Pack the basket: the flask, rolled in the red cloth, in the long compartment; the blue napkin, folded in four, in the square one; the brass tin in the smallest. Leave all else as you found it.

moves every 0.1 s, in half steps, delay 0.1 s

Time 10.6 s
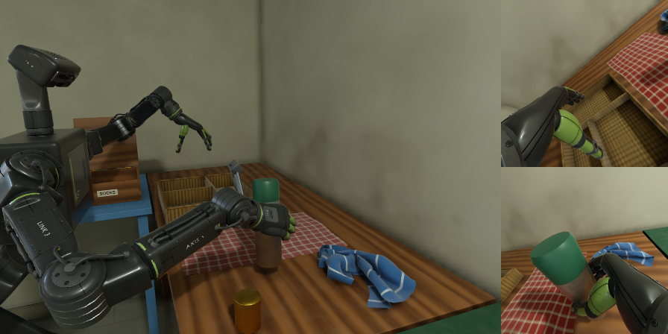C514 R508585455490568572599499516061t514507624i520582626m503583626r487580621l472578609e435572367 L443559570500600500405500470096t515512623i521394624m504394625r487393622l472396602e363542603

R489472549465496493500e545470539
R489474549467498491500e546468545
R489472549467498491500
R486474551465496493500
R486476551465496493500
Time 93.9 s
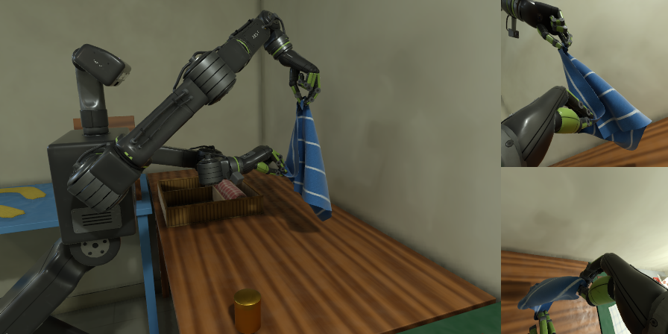C514 R533513489501600500599499483000t516541623i523554625m506553624r490543556l478542551e478496428 L518562498570562536445579473000t515460626i524452625m507451626r490457556l478458551e458564551

R457524474500482502500e504500431 L455466561486510532500e480464567
R455522473500484500500 L452462555486508532500e477414571
R451520472502482500500 L450458548486506534500e474402566
R448516467500482502500 L448450539488506534500e472414551
R445514465500482502500 L446446531488506534500e471422538
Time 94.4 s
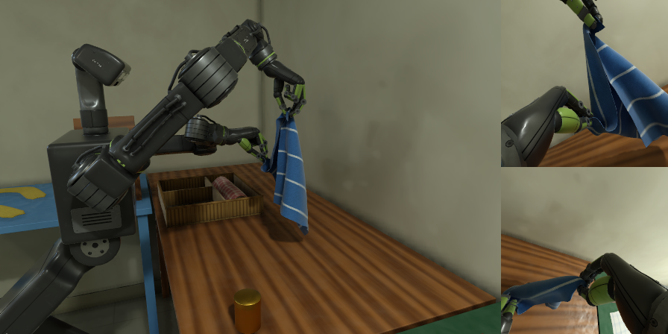C514 R523520483501600500600499498000t516541623i523554625m506553624r490543556l478542551e479496412 L506554512553582522424557468000t515459626i524452625m507451626r490457556l478458551e453550566

R442512466500480500500 L445442526488506534500e465418535
R442514466500480500500 L444442522489506537500e465426529
R442510466500480502500 L444438522489506537500e464428522
R443514464500480502500 L444440522488504536500e460434524
R443512464500480502500 L445440524488504536500e459438519
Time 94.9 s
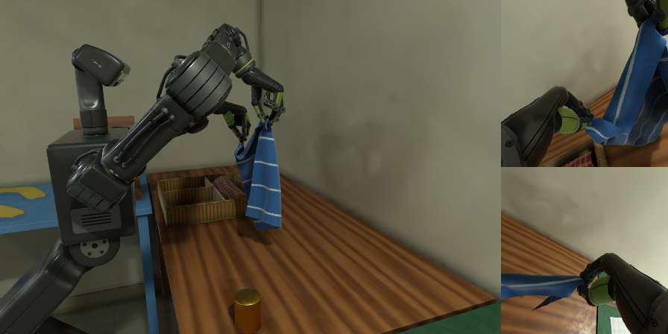C514 R507524472500600500598500518000t516541623i523554625m506553624r490543556l478542551e476501392 L489537519522597508408523468000t515459626i524452625m507451626r490457556l478458551e441525576

R440512466500480502500 L445442524490506535500e455442516
R452508475500484500500 L457454517492506527500e465456510
R478504487 L478478507495502513500e483480504
hold
hold
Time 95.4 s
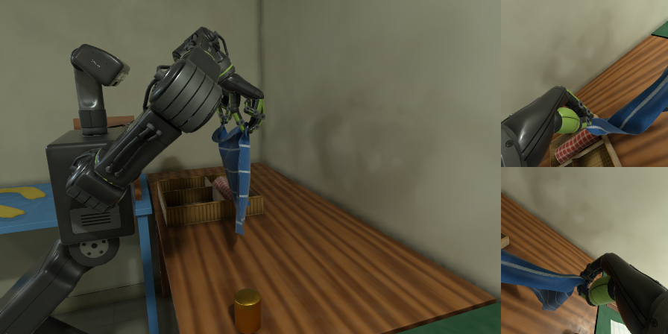C514 R496527465501600500595499530000t516541623i523554625m506553624r490543556l478542551e474504384 L478527523500600500405500470000t515459626i524451625m507451626r490457556l478458551e434516578

R500498502
hold
hold
hold
L496498499
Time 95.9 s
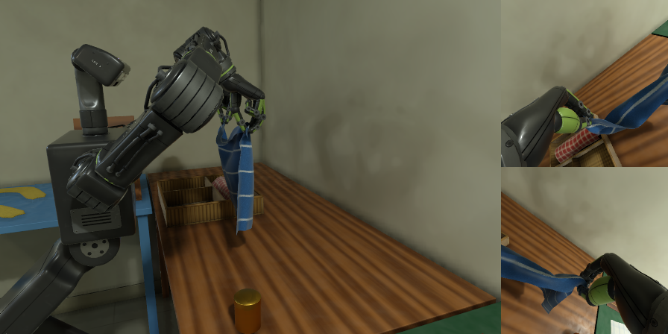C514 R496527465500600500595500530000t516541623i523554625m506553624r490543556l478542551e474504385 L478527523500600500405500470000t515459626i524451625m507451626r490457556l478458551e434516578

hold
hold
hold
hold
hold
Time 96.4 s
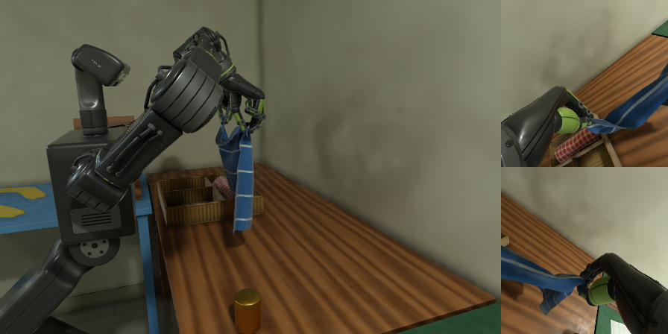C514 R496527465500600500595500530000t516541623i523554625m506553624r490543556l478542551e474504385 L478527523500600500405500470000t515459626i524451625m507451626r490457556l478458551e434516578

hold
L498498500
hold
hold
hold
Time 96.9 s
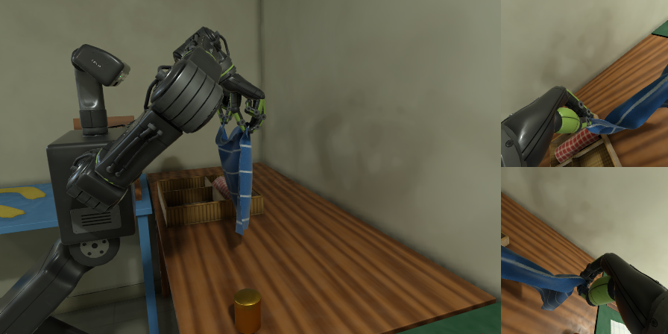C514 R496527465500600500595500530000t516541623i523554625m506553624r490543556l478542551e474504385 L478527523500600500405500470000t515459626i524451625m507451626r490457556l478458551e434516578

hold
hold
hold
hold
hold
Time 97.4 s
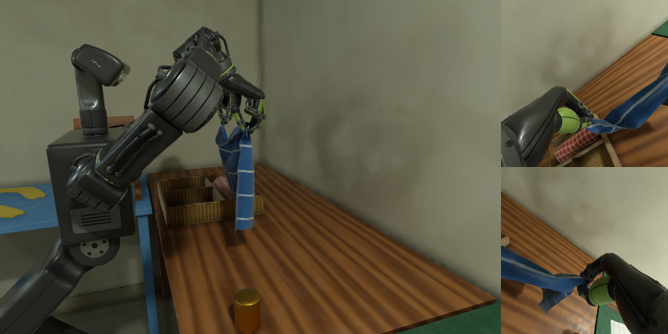C514 R496527465500600500595500530000t516541623i523554625m506553624r490543556l478542551e474504385 L478527523500600500405500470000t515459626i524451625m507451626r490457556l478458551e434516578

hold
hold
hold
hold
hold
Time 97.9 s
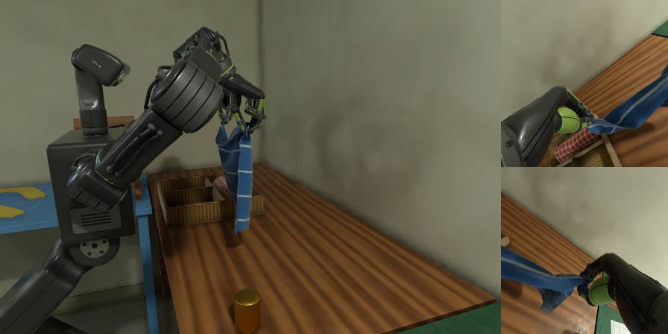C514 R496527465500600500595500530000t516541623i523554625m506553624r490543556l478542551e474504385 L478527523500600500405500470000t515459626i524451625m507451626r490457556l478458551e434516578

hold
hold
hold
hold
hold
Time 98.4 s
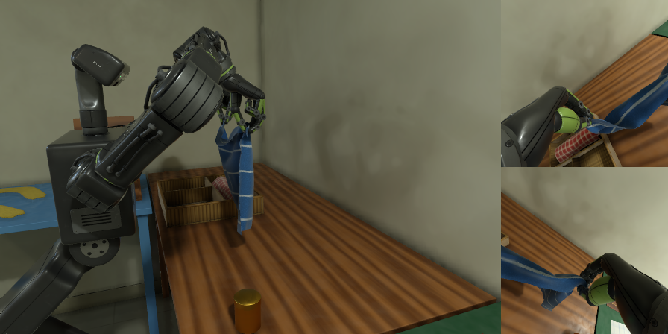C514 R496527465500600500595500530000t516541623i523554625m506553624r490543556l478542551e474504385 L478527523500600500405500470000t515459626i524451625m507451626r490457556l478458551e434516578

hold
hold
hold
hold
hold
